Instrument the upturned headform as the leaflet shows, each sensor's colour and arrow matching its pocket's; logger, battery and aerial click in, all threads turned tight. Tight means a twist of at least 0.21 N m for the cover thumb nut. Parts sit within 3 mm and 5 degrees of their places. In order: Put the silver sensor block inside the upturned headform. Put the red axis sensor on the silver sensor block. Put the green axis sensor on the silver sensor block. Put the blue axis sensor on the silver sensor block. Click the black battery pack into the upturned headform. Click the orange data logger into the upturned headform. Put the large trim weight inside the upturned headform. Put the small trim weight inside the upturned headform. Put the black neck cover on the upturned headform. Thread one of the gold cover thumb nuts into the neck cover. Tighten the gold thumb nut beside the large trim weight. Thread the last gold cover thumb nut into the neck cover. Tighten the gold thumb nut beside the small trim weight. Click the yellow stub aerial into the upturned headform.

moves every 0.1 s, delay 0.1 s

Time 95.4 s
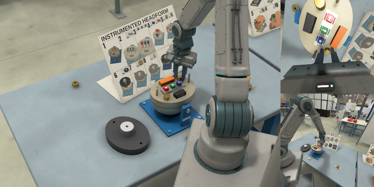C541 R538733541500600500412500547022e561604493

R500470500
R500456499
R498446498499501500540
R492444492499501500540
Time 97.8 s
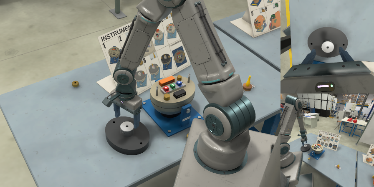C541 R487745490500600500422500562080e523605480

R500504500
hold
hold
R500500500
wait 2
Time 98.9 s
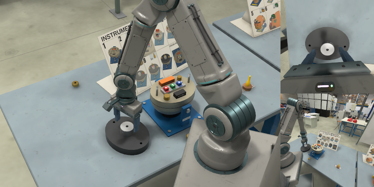C541 R487750490500600500421500562080e518609482

R500517500
R500513500
R500508500
R501504500
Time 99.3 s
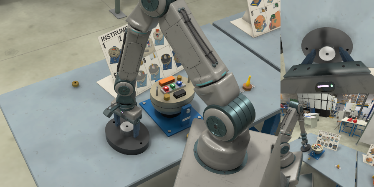C541 R486757490500600500422500562080e512614483

hold
hold
hold
R500500500500500500460
R500500500500500500460
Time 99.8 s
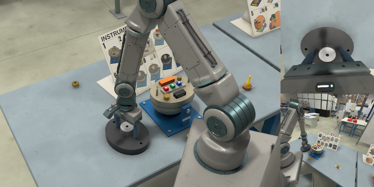C541 R487758490500600500422500562080e511615483

R500500500500500500460
R500500500500500500460
R500500500500500500490
R500500500500500500490
R500500500500500500490
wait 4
R500497500
R499492501
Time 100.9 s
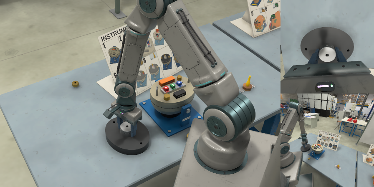C541 R487758490500600500422500562051e511615483

R498482504500504500500
R498471508500509500500
R497458516500518500500
R496451524500527500500
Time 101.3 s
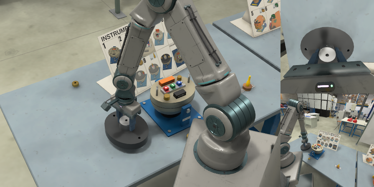C541 R486749493500600500428500569051e517611483

R496447530500535501500
R499445532500539501500
R504445532501542500500
R510447530501544500500
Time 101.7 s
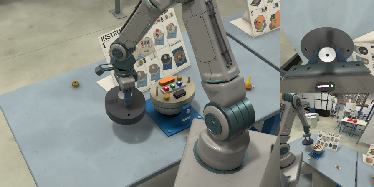C541 R485727506500600500474500596051e531600477

R517457528500547500500
R524468527500548500500
R529482523500547500500
R530492518501543500500
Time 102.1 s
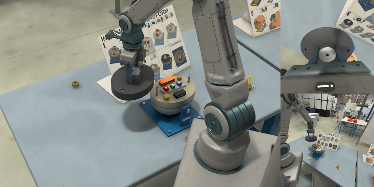C541 R493711518500600500543500590051e538594469

R526498512500532500500
R519499507500521500500
R511499503500511500500
R504498501500504500500
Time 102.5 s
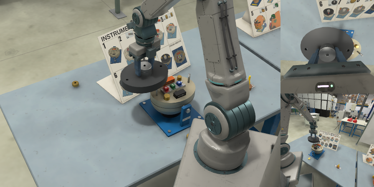C541 R503710522500600500577500564051e541593468

R501498500
hold
hold
hold
hold
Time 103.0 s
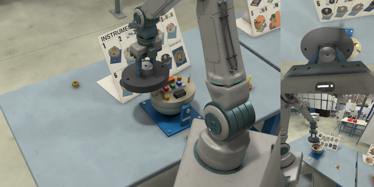C541 R504710522500600500578500563051e541593468

hold
R500498500
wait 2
R506498501
R514498502
R525499503
R533499504
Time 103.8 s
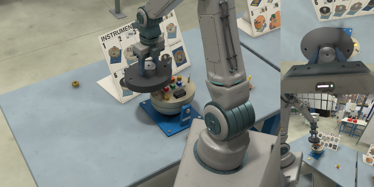C541 R508711523500600500578500563051e542593468

R538499505
R538499505
R535501504
R530504504
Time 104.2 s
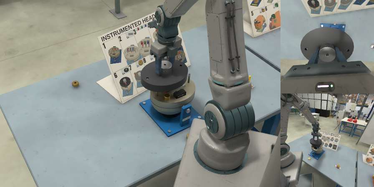C541 R525711525499600500578501563051e549591467

R520510503
R510516501
R503516500e499505514
R500512500e499504512
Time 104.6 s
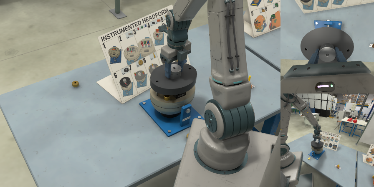C541 R531717526500600500578500563051e549592470

R500509500e498504508
R500507499e498504506
R500504499e499502504
R500502500e500502503
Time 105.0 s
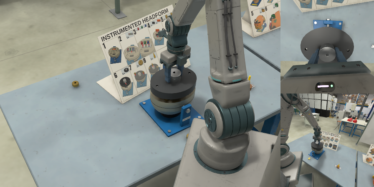C541 R531722526500600500578500563051e549594474

hold
hold
R500498499
hold
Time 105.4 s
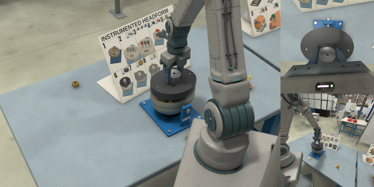C541 R531722526500600500578500563051e548594475

hold
R500502500
R500506500
R500508500
R500506500
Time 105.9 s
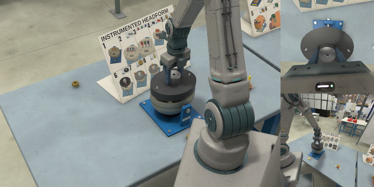C541 R531724526500600500578500563051e548595476

hold
R500503499
hold
hold
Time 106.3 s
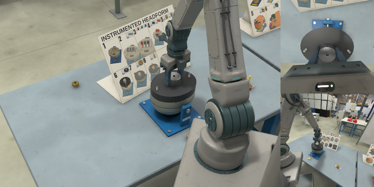C541 R531726526500600500578500563051e548596477

R500501500500500500515
hold
hold
hold
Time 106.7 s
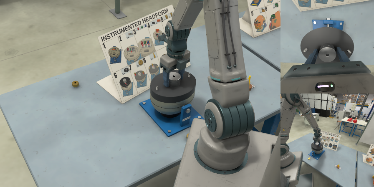C541 R531726526500600500578500563066e547596478

R500500499
hold
R500500500
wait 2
R500497500
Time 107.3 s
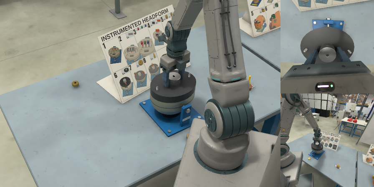C541 R531726526500600500578500563066e547596478

R500492500
R500483500
R500475500
R500472499
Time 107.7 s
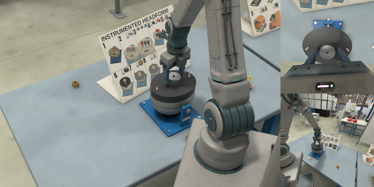C541 R531721526500600500578500563066e548594475

R500474500
R500482500
R500490500
hold
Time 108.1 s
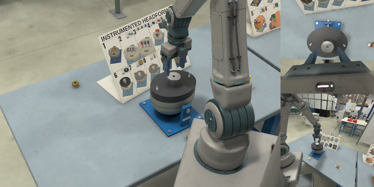C541 R531712526500600500578500563066e551591467

hold
hold
B505500500
B517500500
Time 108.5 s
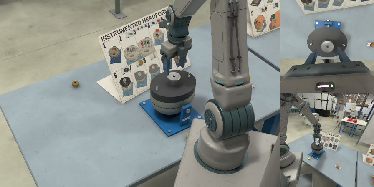C541 R531711526500600500578500563066e551591467

B532500501
B541500504
B541501505
B532501505
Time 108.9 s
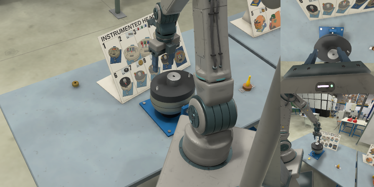C541 R518711531500600500578500562066e540591471

B516501503
hold
hold
hold
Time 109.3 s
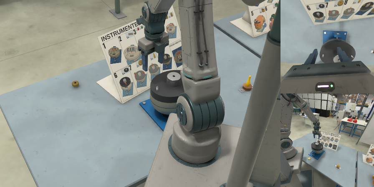C541 R511711532500600500577500563066e531591473

hold
hold
hold
hold
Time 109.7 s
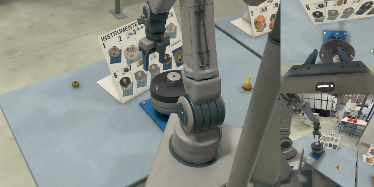C541 R512711532500600500578500563066e532591473

hold
R500497500 B500500500
R499494500
R495493498
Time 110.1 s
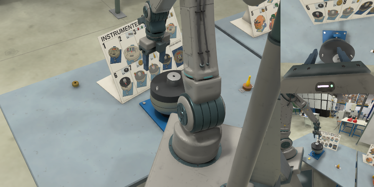C541 R512710532500600500578500563066e532591473

R488495496
R474504492
R461515488500500500488
R453523488
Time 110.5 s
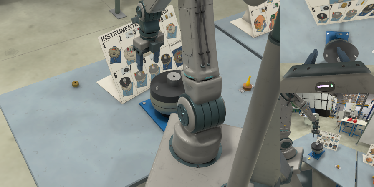C541 R504711530500600500578500563065e531590471

R449526490
R447526494
R446526498
R447527503
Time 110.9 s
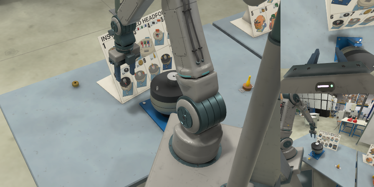C541 R482722526500600500578500563054e519596479

R448527508
R449526515
R451526521
R454527527
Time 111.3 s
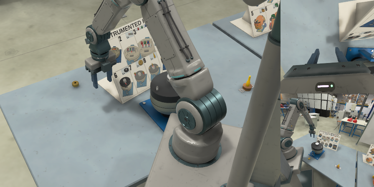C541 R459733530500600500578500563054e502607488

R457527532
R461526536501500500500
R465526540
R468526542
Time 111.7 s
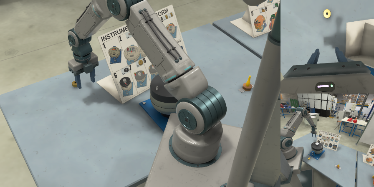C541 R441745544501600500578500563054e489625497

R472525543
R478522540
R484518534
R489512526
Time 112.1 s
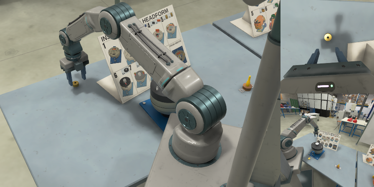C541 R430755561501600500578500563054e482647507

R493507517
R497504509
R499502504
hold
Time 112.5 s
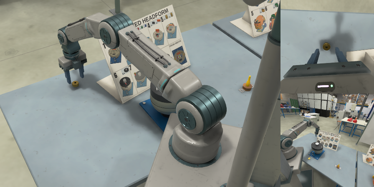C541 R427758567500600500578500562054e481658510

hold
hold
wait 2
R499503500
R497507500500499500500
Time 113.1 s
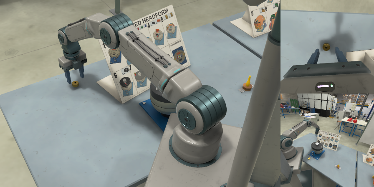C541 R427759567500600500578500563054e481659511

R497513500
R497515500
R499514500
R499508501
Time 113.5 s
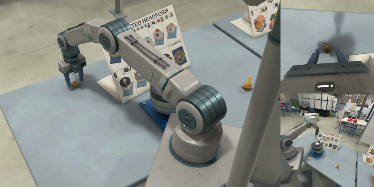C541 R426764567500600500578500563054e480663511

R500504500
R500501500
hold
hold
R500500500500500500460
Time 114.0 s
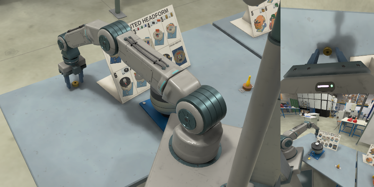C541 R426766568500600500578500563054e479666511

R500500500500500500460
R500500500500500500460
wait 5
R501497500
R501493499
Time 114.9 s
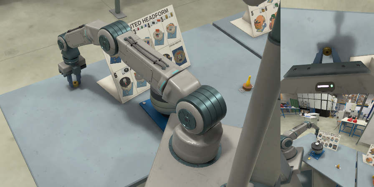C541 R426766568500600500578500563029e479666511

R503486494500496500500
R506481485500491500500
R512476472500482500500
R518475460500473500500
